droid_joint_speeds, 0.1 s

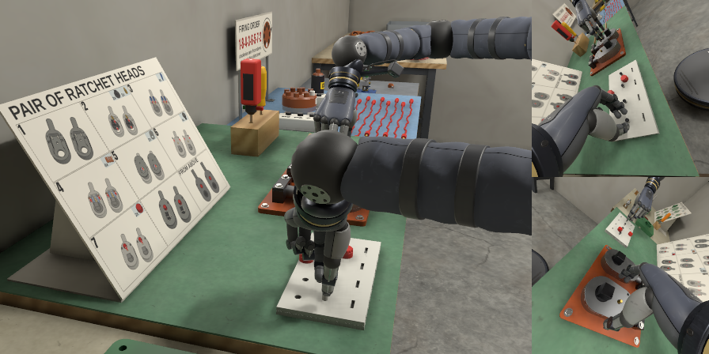R joints 83 38 -87 96 105 -57 -36, 513 -55 69, 0 2 -100, 5 100 2, 87, tips 15 -4 124, 23 97 125, 6 97 125, -10 40 66, -21 39 60. L joints 58 79 -63 95 117 -69 -68, 459 378 46, 0 0 -100, -25 97 0, 14, tips 15 -32 125, 23 -62 126, 6 -62 125, -10 -40 66, -21 -39 60. Torso joints 682. Base. Camera 366 967 422, 27 -89 -37, -96 -29 0

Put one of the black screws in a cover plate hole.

[0.03, 0.01, -0.01, 0.04, -0.04, 0.03, 0.13, 0.09, 0.000, 0.000, 0.000, 0.000, 0.000, 0.000, 0.000, 0.000, 0.000, 0.000, 0.000, 0.000, 0.000, 0.000, 0.000, -0.04, -0.03, -0.01, -0.01, -0.02, 0.05, -0.01, 0.85, 0.000, 0.000, 0.000, 0.000, 0.000, 0.000, 0.000, 0.000, 0.000, 0.000, 0.000, 0.000, 0.000, 0.000, 0.000, 0.000, 0.000, 0.000, 0.00]
